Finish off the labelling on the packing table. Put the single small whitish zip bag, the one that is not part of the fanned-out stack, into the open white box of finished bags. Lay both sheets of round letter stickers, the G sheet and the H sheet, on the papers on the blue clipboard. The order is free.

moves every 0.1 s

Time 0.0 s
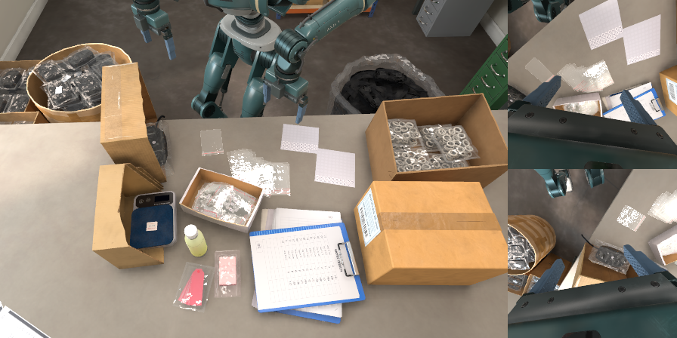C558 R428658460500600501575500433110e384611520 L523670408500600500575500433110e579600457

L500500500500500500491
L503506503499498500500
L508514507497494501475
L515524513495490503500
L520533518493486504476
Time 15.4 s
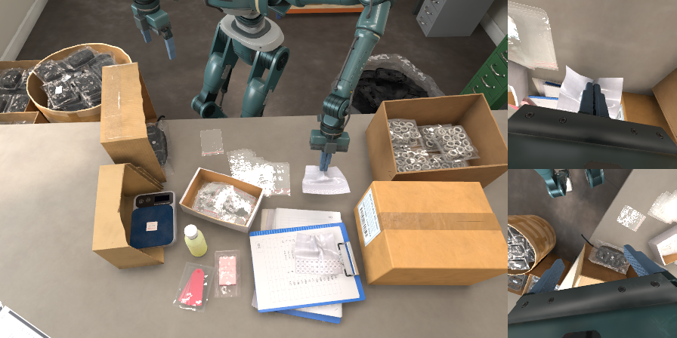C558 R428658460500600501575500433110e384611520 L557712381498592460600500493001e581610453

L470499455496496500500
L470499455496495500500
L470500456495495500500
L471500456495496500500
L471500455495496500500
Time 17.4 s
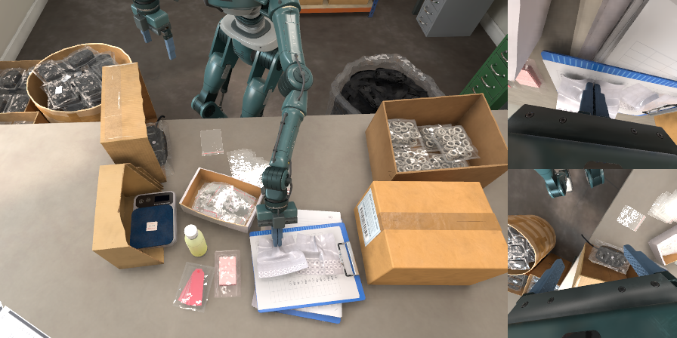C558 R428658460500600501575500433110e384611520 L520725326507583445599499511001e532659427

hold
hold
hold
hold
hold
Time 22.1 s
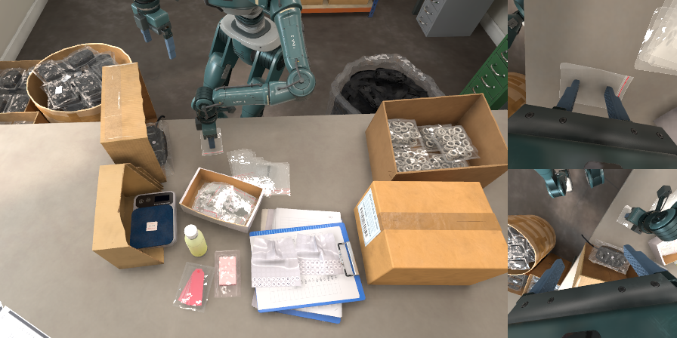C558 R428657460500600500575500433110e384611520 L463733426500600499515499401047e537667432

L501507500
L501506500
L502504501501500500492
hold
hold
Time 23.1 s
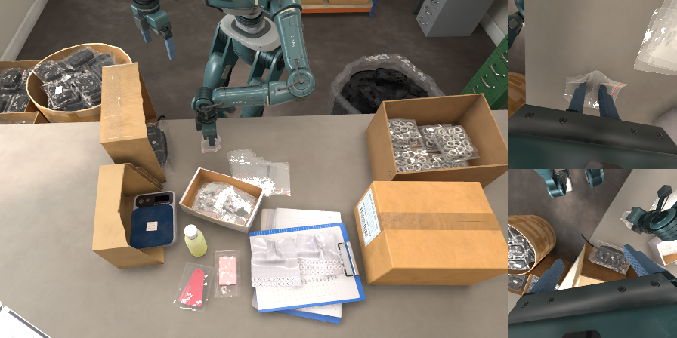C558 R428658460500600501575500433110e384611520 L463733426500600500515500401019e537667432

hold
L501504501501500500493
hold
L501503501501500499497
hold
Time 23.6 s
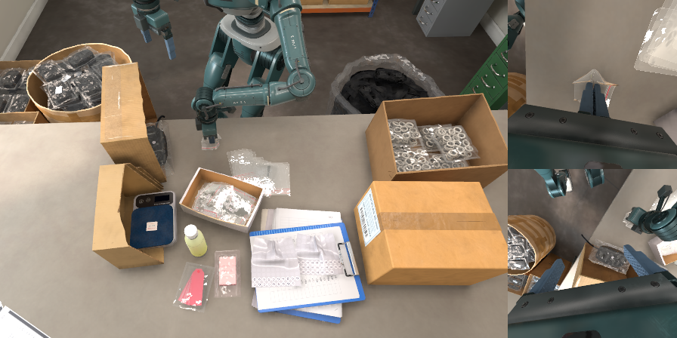C558 R428658460500600501575500433110e384611520 L463733427500600500515500401002e537667432

L501504500500500500497
hold
hold
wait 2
L501492498501499500500
L502478494501497500500
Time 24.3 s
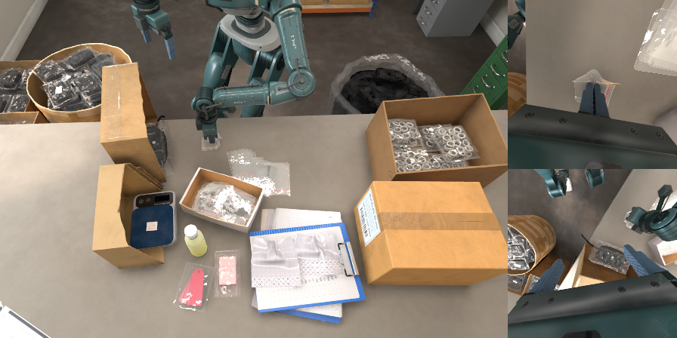C558 R428658460500600501575500433110e384612520 L463732426500600500516500401001e538667432

L501462489500495500500
L502454487500494499500
L503454479500490499500
L504461471500486500500
L505475465500484500500
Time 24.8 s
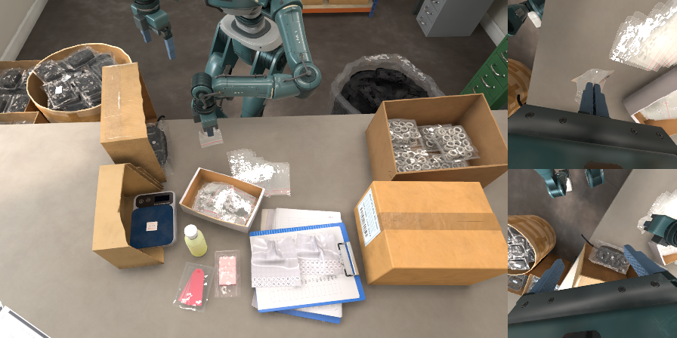C558 R428658460500600501575500433110e384611520 L465710417500600500532500405001e539659428

L505487463500483500500
L505495462500482499500
L506499462500482500500
L506501462500482500500
L506501462499481500500
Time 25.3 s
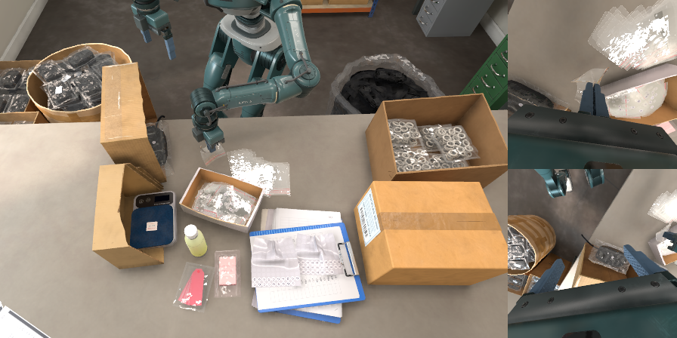C558 R428658460500600501575500433110e384611520 L468706396500600502561501421001e536657427

L505501462499482500500
L505501462499482500500
L506501462499482499500
L506503462499482499500
L505508462500482500500
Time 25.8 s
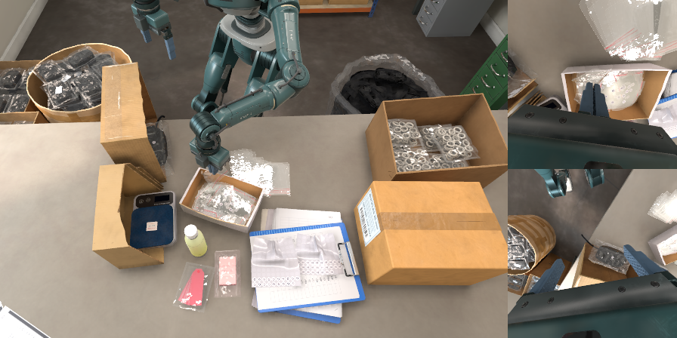C558 R428658460500600501575500433110e384611520 L471707376501600501584500446001e528655425

L505515464500482500500
L504523472499486500500
L503529481499491500500
L502527490499495500500
L501521495
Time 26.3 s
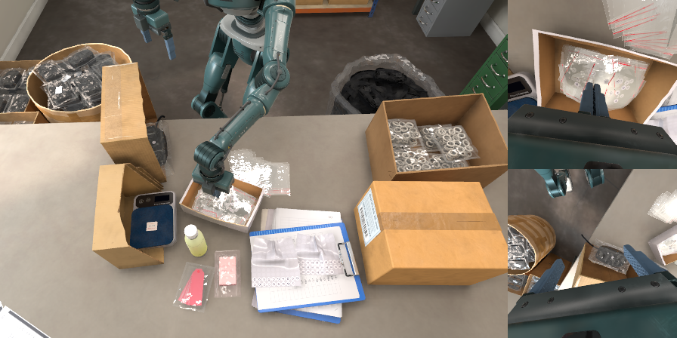C558 R428658460500600501575500433110e384611520 L473718363500600501594500466001e514656425

L500512498
L500504500
hold
hold
L500500500500500500530
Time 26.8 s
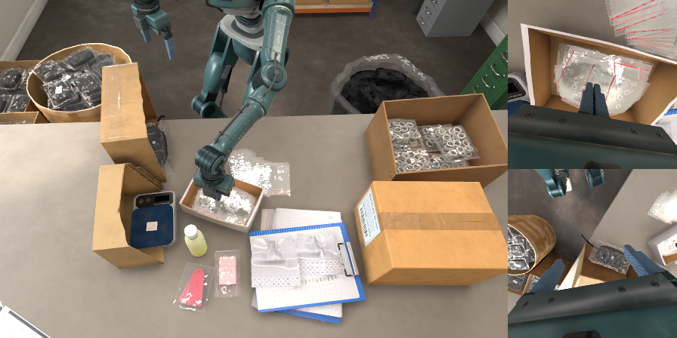C558 R428658460500600501575500433110e384611520 L474721362500600501594500466001e513657426

hold
hold
hold
hold
hold
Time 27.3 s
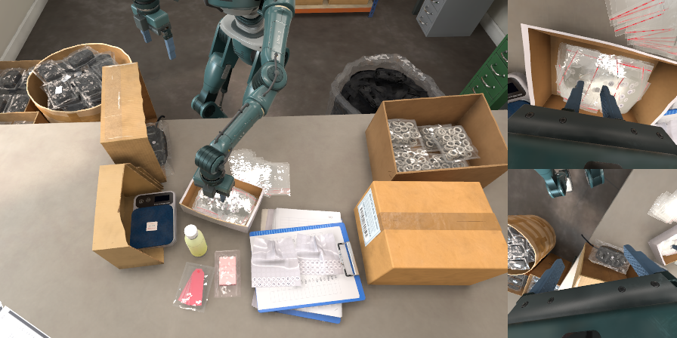C558 R428658460500600501575500433110e384611520 L474721362500600501594500466031e513656426

hold
hold
L500490501500500500505
L501478504500500500517
L504467509e526491495
L506463516500500500518
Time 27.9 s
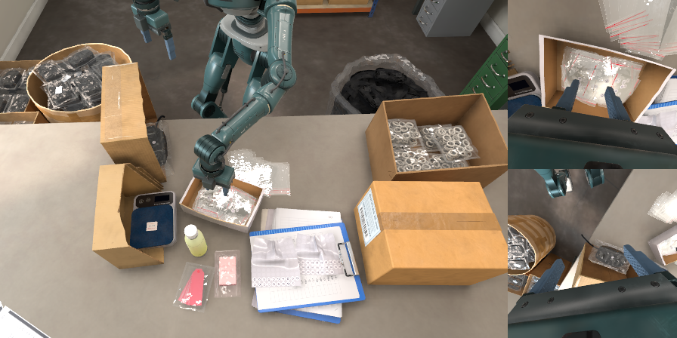C558 R428658460500600501575500433110e384612520 L475711365500600500594500466053e519655424

L508464524
L510468530501500500518
L513471534
L513475536501500500514
L512479533
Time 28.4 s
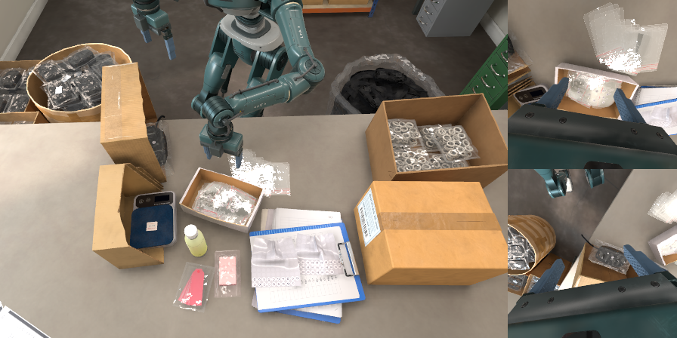C558 R428658460500600501575500433110e384612520 L480695382500600500594500466085e539652426

L510483528501500500506
L507488521
L505491515
L503495508
hold
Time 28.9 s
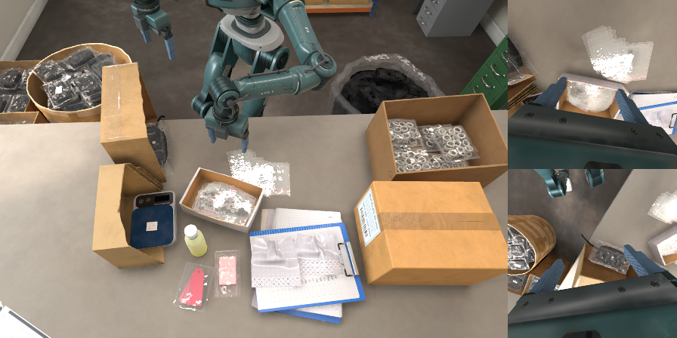C558 R428658460500600501575500433110e384612520 L483690391500600501594500466090e547650428

hold
hold
hold
hold
hold
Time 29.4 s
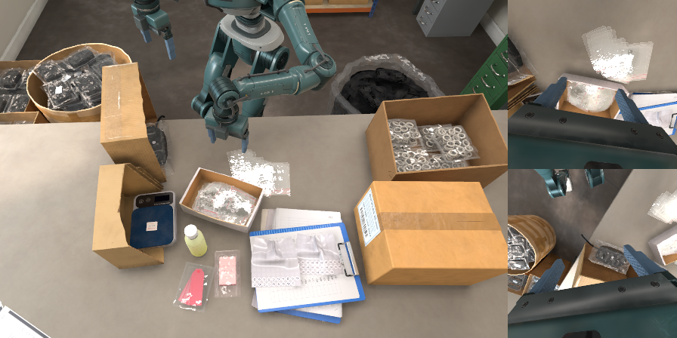C558 R428658460500600501575500433110e384611520 L483690390500600501594500466090e547650428

hold
hold
hold
hold
hold
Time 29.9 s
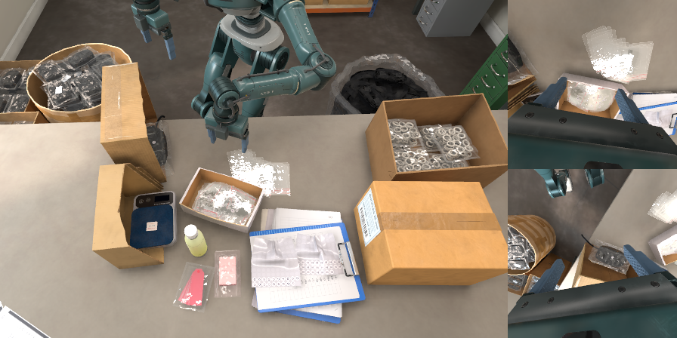C558 R428658460500600501575500433110e384611520 L483690390500600501594500466090e547650428

done
